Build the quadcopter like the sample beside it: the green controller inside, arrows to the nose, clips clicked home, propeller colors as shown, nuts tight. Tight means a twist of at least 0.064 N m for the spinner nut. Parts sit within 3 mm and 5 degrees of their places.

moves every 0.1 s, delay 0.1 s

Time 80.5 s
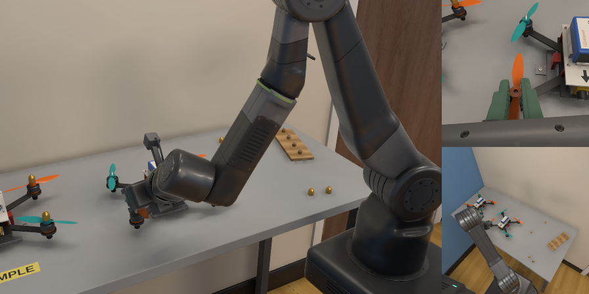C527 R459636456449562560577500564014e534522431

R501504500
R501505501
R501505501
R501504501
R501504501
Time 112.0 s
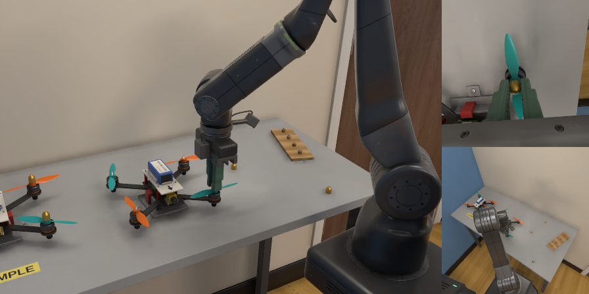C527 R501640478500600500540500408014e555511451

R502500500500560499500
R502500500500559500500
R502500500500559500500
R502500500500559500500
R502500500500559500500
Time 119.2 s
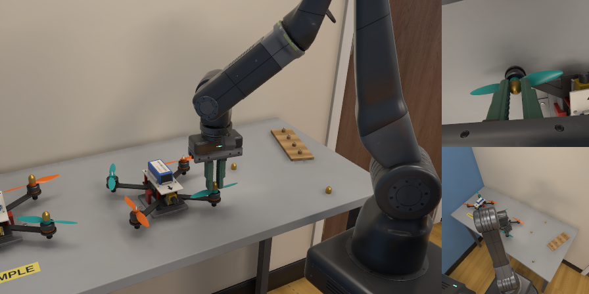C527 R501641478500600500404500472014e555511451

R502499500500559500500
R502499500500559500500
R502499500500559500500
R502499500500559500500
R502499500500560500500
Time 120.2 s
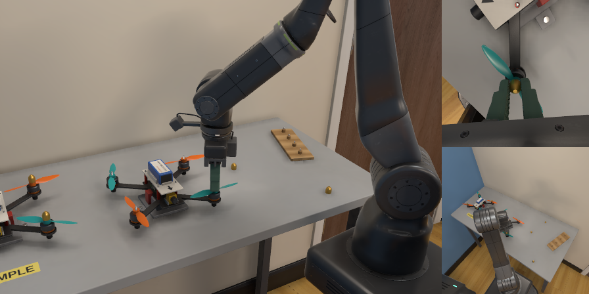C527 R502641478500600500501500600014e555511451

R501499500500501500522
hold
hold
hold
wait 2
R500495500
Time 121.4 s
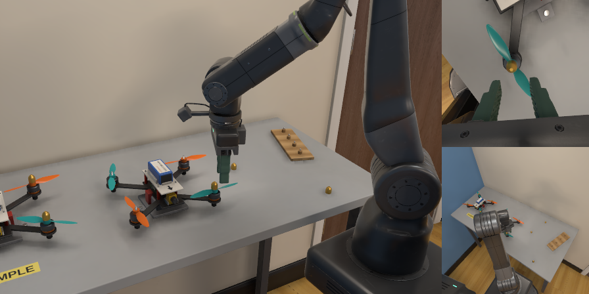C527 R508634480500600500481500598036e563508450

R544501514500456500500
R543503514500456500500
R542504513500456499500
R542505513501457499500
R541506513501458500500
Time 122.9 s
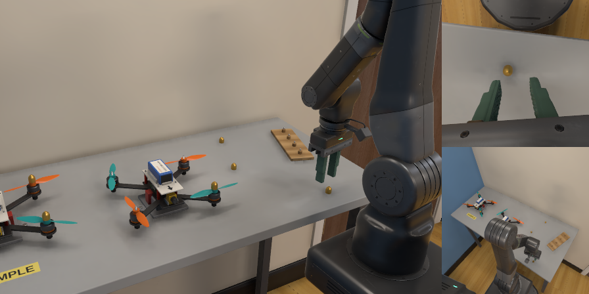C527 R571646501500600500427500432036e581505459

hold
R501501500
hold
hold
hold
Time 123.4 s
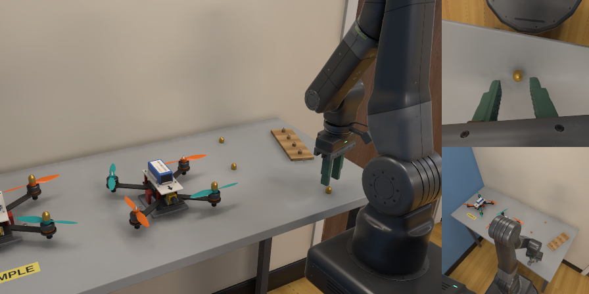C527 R574648502501600500429500429036e580506463

hold
R499500499
hold
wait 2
R500507499
R500514498
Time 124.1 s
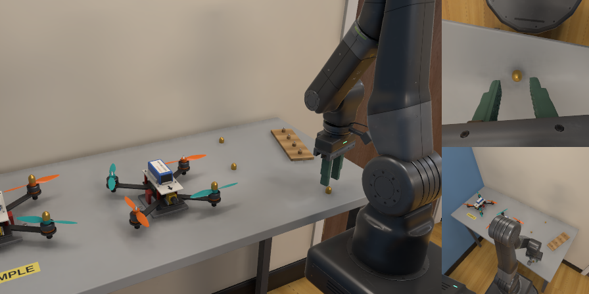C527 R573649502501600500429500429036e580506463

R499515498
R500512498500500501500
R500509499
R500505499
R500502499
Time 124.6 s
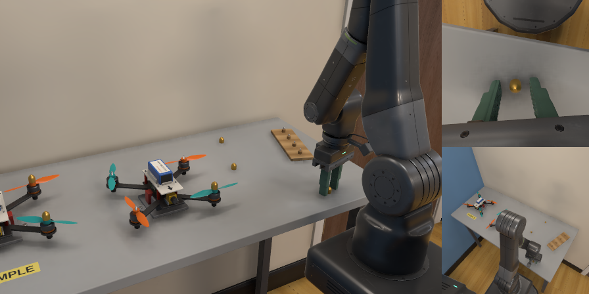C527 R573656501500600500429500429036e574509472

hold
hold
R500500500500500500473
hold
hold
hold
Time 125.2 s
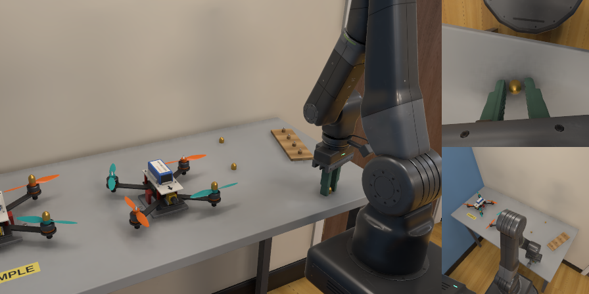C527 R573656501500600500429500429014e573510472

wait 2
R500496500500500500495
R500489500
R495482500501494500500
R484476502500485500500
R471474504500472500500
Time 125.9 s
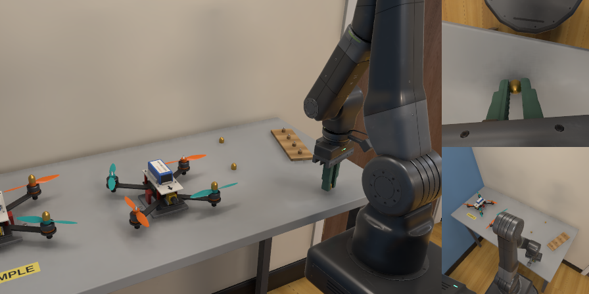C527 R572652501500600500432500427014e577507466

R459477506500459500500
R452481507500451500500
R450485507500449500500
R451488507499449500500
R452489507499448501500
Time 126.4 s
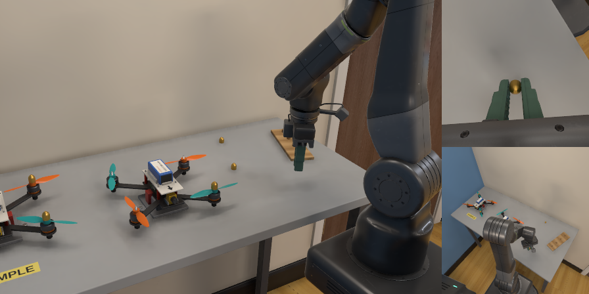C527 R550640504501600501502501400014e577506458

R452491508500448501500
R453492507500449501500
R453494507500449501500
R453494507500448501500
R452495507500448501500
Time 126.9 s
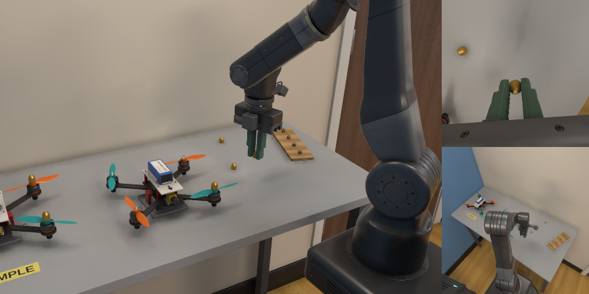C527 R524635508500600500584500446014e566509461

R452496507500449501500
R453497507500449500500
R453498507500448500500
R455500507500451501500
R459502506500456501500
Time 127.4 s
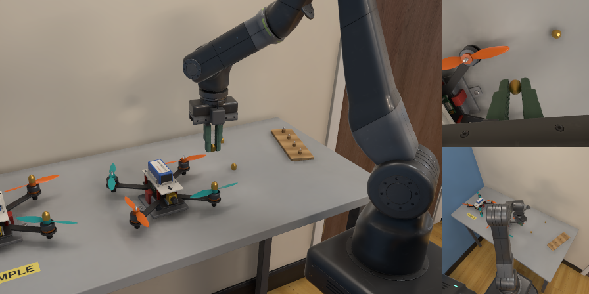C527 R497633511501600500591499541014e550515466

R468504505500466501500
R479508503500478501500
R489507501500488501500
R496503500
hold
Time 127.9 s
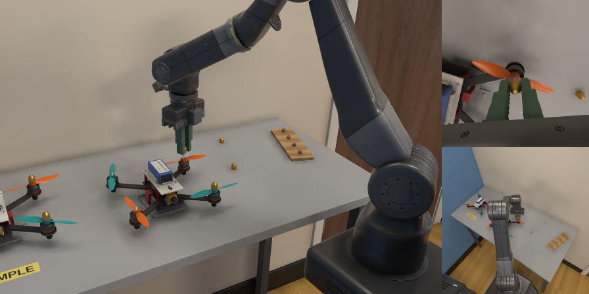C527 R481637513501600499556500583014e539521469

hold
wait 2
R502499500
R503499500
hold
hold
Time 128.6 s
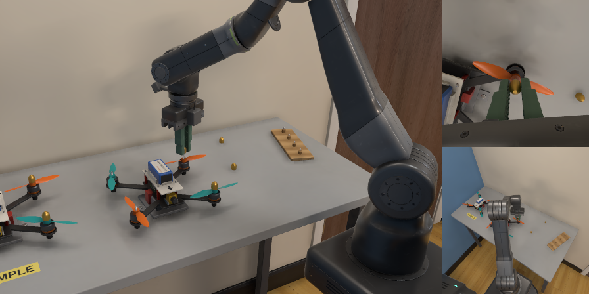C527 R481637514500600500556500583014e539521469

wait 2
R501501499
R502503499
R502503499
R501503499
R501503499
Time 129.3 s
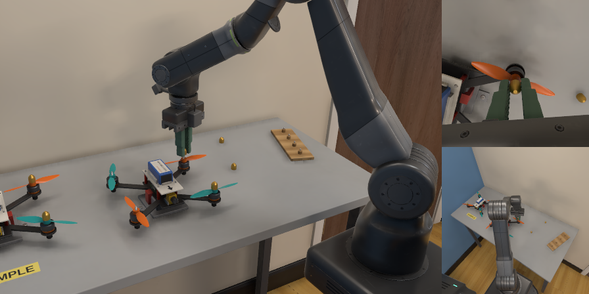C527 R481638513500600500556500583014e539522469

R501503500
R502503500
R501503500
R501501500
hold
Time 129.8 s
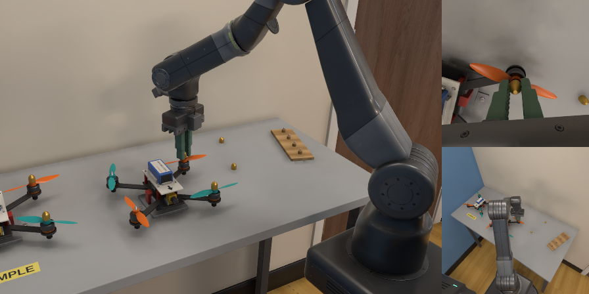C527 R481640513500600499556500583014e538522469

hold
R501499500500524500500
R501499500501547500500
R501499500501555500500
R501499500500556500500
R501499500500556500500
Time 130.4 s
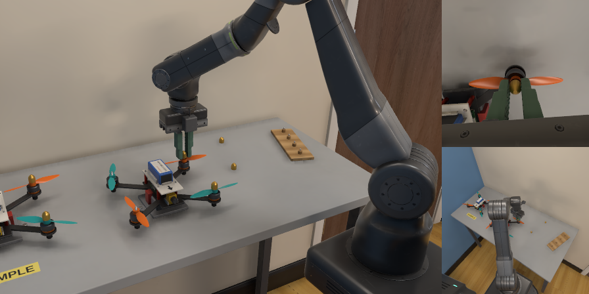C527 R481640513500600500592500540014e538522469

R501499500500556500500
R501499500500556500500
R501499500500556500500
R501499500500556500500
R501499500500556500500
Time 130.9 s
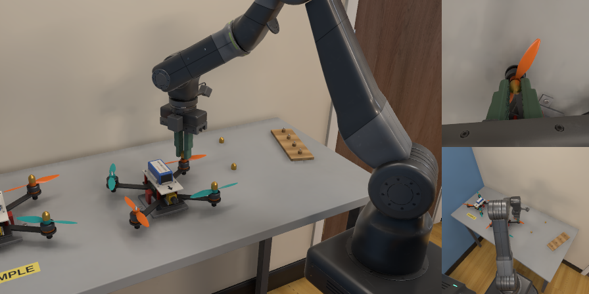C527 R481640513500600500580500439014e538522469

R502499500500556500500
R502499500500556500500
R502499500500556500500
R502499499500556500500
R502499499500556500500
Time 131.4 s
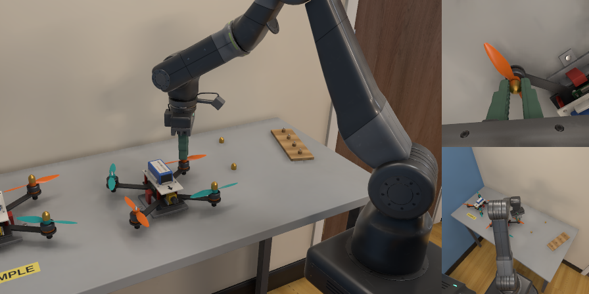C527 R481640513500600500486500401014e538522469

R501499499499556500500
R501499499499556500500
R501498499500556500500
R501498499500556500500
R501498499500556500500
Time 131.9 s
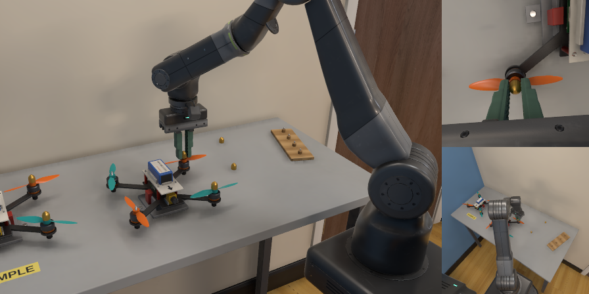C527 R481640513500600500407500464014e537522469

R501498499500556500500
R501498499500556501500
R501498499500556501500
R501498499500556500500
R501498499500556500500
